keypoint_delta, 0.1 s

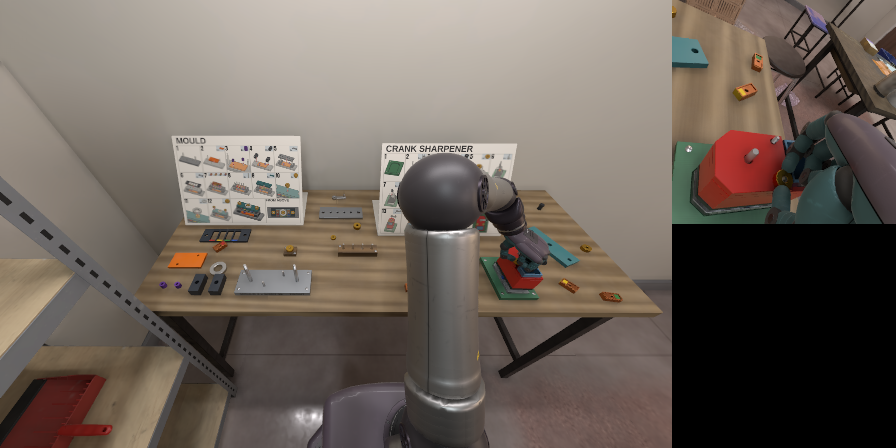R 484 548 399, 8 100 -2, 86 -8 -51, 5, tips 17 32 106, 19 61 108, 6 44 69, -10 40 62, -21 39 56. Base. Head 0 45. Camera 1417, 0 71 71, 100 0 0

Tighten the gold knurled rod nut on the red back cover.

R498500502515500504485502492t501507496i502491495m500500498r500500498l500500499 B500500500
